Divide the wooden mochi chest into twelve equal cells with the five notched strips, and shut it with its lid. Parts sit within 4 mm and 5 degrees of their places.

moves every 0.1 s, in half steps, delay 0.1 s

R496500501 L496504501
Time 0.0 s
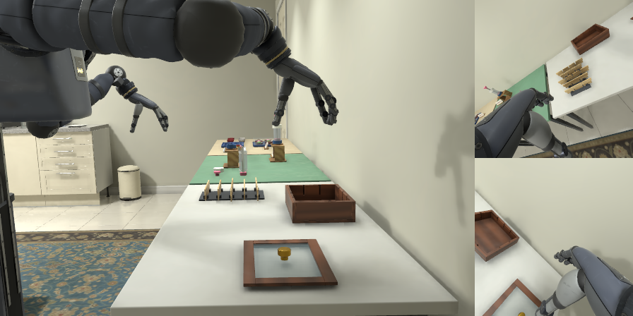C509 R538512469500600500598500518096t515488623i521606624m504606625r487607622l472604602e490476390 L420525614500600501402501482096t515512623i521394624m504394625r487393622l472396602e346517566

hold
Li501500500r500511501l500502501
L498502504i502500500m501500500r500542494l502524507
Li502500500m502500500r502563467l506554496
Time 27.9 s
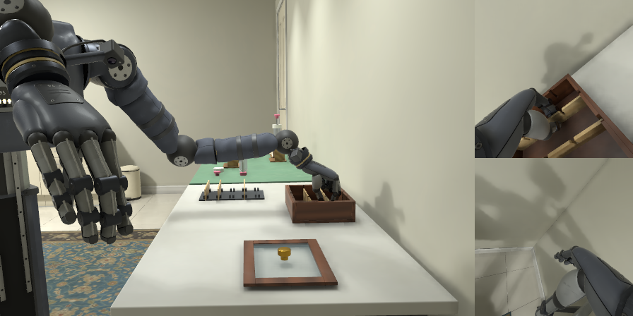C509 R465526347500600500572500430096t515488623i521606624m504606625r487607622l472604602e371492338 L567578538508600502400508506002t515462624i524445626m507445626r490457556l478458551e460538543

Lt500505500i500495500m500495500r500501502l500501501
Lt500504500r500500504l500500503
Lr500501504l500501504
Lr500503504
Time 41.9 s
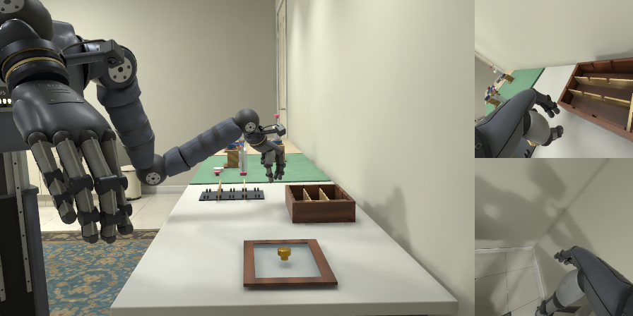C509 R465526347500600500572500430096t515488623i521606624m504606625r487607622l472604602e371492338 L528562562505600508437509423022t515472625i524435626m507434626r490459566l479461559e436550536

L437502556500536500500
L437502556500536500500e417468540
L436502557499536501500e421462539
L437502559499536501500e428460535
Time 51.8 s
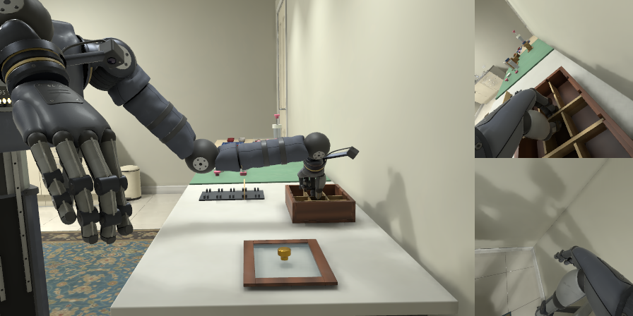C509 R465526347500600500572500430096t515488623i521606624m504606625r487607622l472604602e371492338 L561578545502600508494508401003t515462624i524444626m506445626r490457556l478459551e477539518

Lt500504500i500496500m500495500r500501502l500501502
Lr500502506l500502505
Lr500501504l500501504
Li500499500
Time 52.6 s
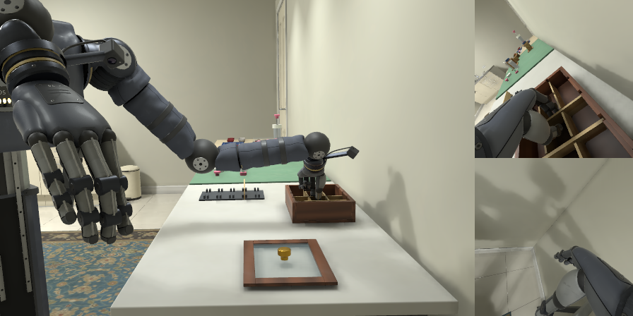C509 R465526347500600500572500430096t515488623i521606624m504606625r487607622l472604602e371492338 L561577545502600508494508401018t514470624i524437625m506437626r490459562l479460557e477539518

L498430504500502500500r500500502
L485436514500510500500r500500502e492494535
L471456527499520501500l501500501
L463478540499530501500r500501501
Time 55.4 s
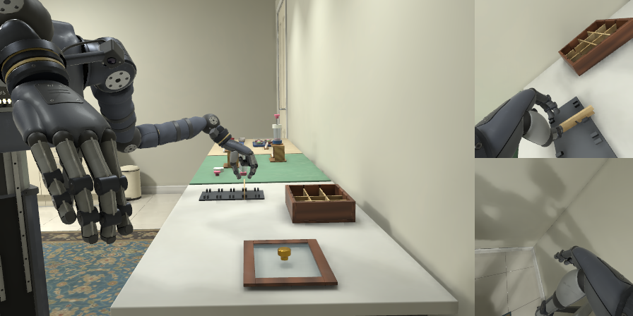C509 R465526347500600500572500430096t515488623i521606624m504606625r487607622l472604602e371492338 L506569602507600500400507501022t515472624i524435625m506434626r490460566l479461560e413529561

hold
hold
hold
L500510500
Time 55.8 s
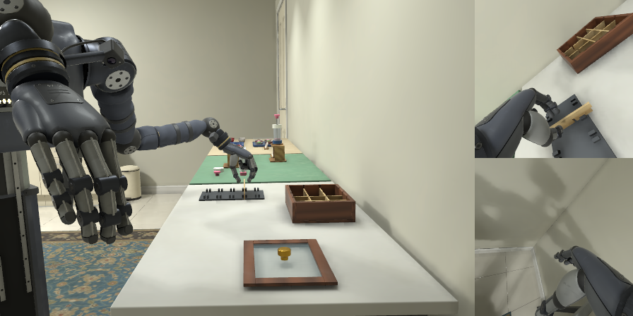C509 R465526347500600500572500430096t515488623i521606624m504606625r487607622l472604602e371492338 L506571602507600500400507501022t515472624i524435625m506434626r490460566l479461560e413530560

L500518500t500496500i500505500m500505500
L500530500t501497499i500502499m500502499
L500536500499502501500t501491498i499504499m500505498r500500498l500500498
L500532500t500499500i500501500m500501500r499500500l500501500
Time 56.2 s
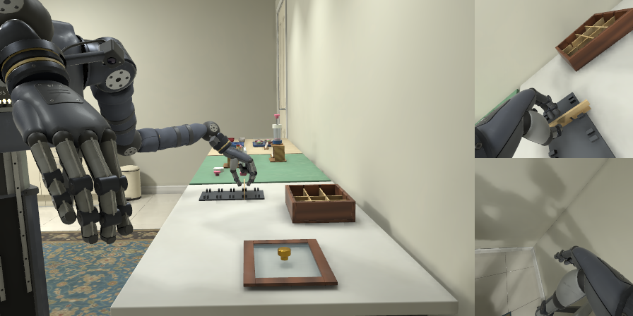C509 R465526347500600500572500430096t515488623i521606624m504606625r487607622l472604602e371492338 L506574602507600500400507501017t515469624i524438625m506437625r490460566l479461560e414531560

L501522501t500495499i500504499m500504499r500500499l500500499
L500512500t501491497i499506498m500505498r500500497l500500498
Lt500501500i500499500m500501500r500500501l500500501
L500502500t500497499i500501500m500501500r500499500l501500500
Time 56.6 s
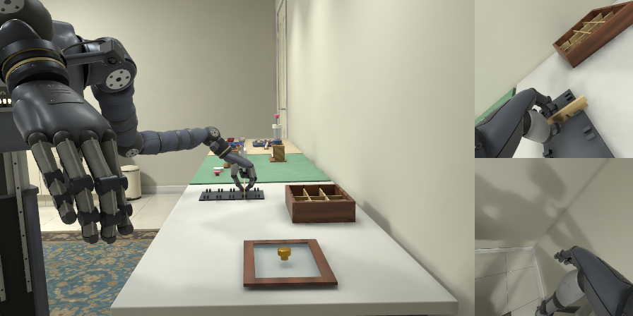C509 R465526347500600500572500430096t515488623i521606624m504606625r487607622l472604602e371492338 L506579602506600499400506502003t516461622i523443624m506442623r490460563l479461558e415532559

Lt500505502i501497501m500498501r500500502l500500502
Lt500497500i500501500m500501500r500500499l500500499
Lt500503502i500500501m500501501r500500501l500500501
Lt500499501i500502501m500503501
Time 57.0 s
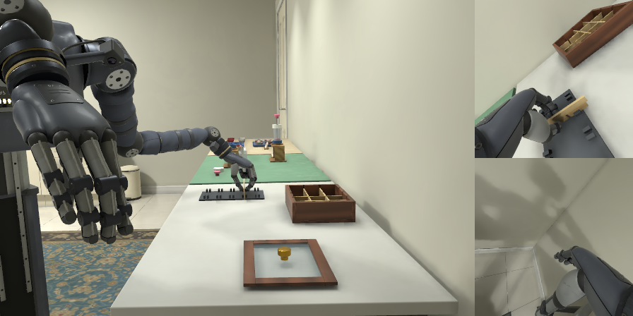C509 R465526347500600500572500430096t515488623i521606624m504606625r487607622l472604602e371492338 L506579602506600499400506502006t516462623i524441624m506442624r490460565l478461559e415532559

Lt499499501i500503501m500503501
Lt500497500i500504500m500504500
Lt500496500i500505500m500505500
Lt500499500i500505500m500501500
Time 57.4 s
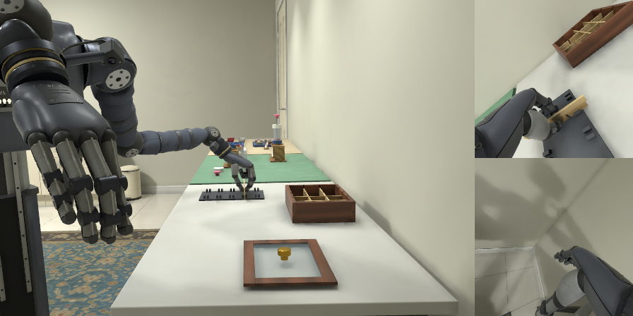C509 R465526347500600500572500430096t515488623i521606624m504606625r487607622l472604602e371492338 L506579602506600499400506502002t515462624i524444626m506445626r490460566l479461560e415532559

Lt500498499i500501499m500501499
Lt501491497i499503498m500504497r500500499l500500498
Lt502484494i498505497m499507496r500500497l501500497
Lt502483493i498507497m499508496
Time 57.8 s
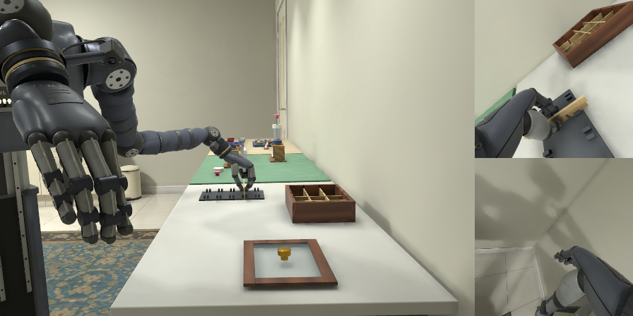C509 R465526347500600500572500430096t515488623i521606624m504606625r487607622l472604602e371492338 L506579602506600499400506502000t515461624i524446625m507446625r490460565l478461559e415532559

L500500500t502484494r500500497l501499497
L500490500t502485494i499508497r500500497
L500472500l500500498
L500446500r500500497l500500498
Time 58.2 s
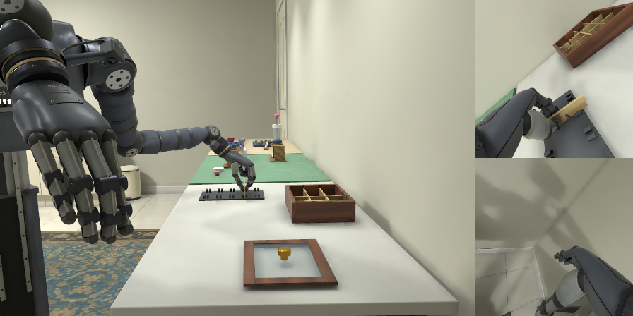C509 R465526347500600500572500430096t515488623i521606624m504606625r487607622l472604602e371492338 L506577602506600499400506502000t515460624i524446625m506446625r490460561l479460555e415532559

L501424499500498500500
L507418493500494500500r500499497l500499498
L517428486500488500500
L530458477500478500500
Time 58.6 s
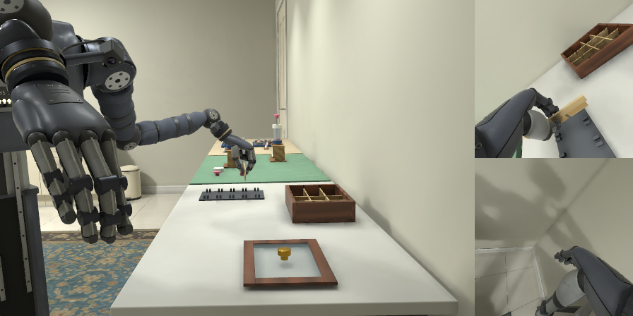C509 R465526347500600500572500430096t515488623i521606624m504606625r487607622l472604602e371492338 L507561601506600500400506498000t515460624i524446625m506446625r490459558l479459553e413527563

L539486471500468500500r500499499l500499498
L543500467500464500500
L545502463500464500500
L545502463500462500500r499499499
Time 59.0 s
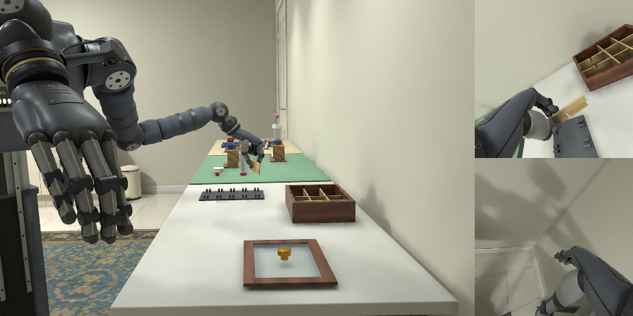C509 R465526347500600500572500430096t515488623i521606624m504606625r487607622l472604602e371492338 L516557594506600502403506475000t515460624i524446625m506446625r490458557l478458551e415527563

L545502463500462500500
L545502463500464500500
L545502463500464500500
L546502465500462500500
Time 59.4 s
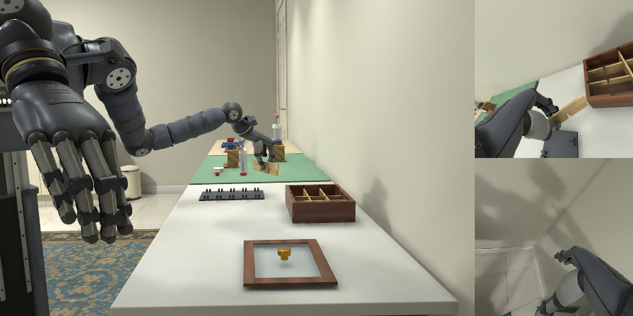C509 R465526347500600500572500430096t515488623i521606624m504606625r487607622l472604602e371492338 L525557586505600503414506449000t515460624i524446625m506446625r490458556l478458551e424532560

L546502465500462500500
L544502465500464500500
L544502465500464500500
L546502465500464500500
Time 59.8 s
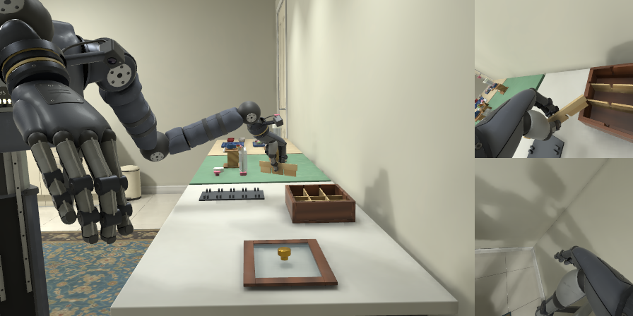C509 R465526347500600500572500430096t515488623i521606624m504606625r487607622l472604602e371492338 L535557578504600504432506427000t515460624i524446625m506446625r490458556l478458551e437535555

L546502465500464500500
L545502463500464500500
L545502463500464500500
L545502463500464500500
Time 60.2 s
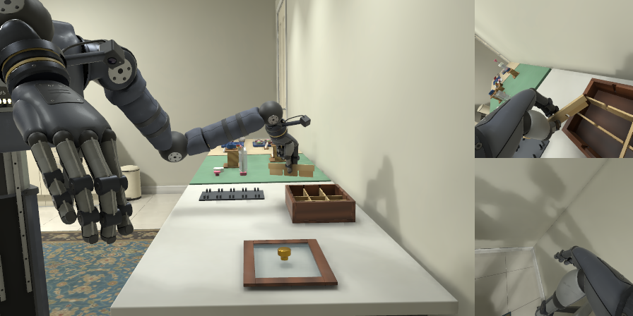C509 R465526347500600500572500430096t515488623i521606624m504606625r487607622l472604602e371492338 L545557570503600505455506411000t515460624i524446625m506446625r490458556l478458551e452535550

L544502465501464501500
L545502466501464501500
L545502466500464500500
L538510470499468499500
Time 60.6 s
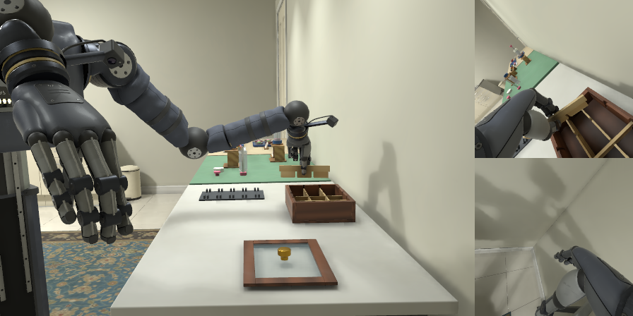C509 R465526347500600500572500430096t515488623i521606624m504606625r487607622l472604602e371492338 L555557563501600507481507402000t515460624i524446625m506446625r490458556l478458551e469532542

L529518475500474500500
L517526484500484500500
L507526493
L501520499
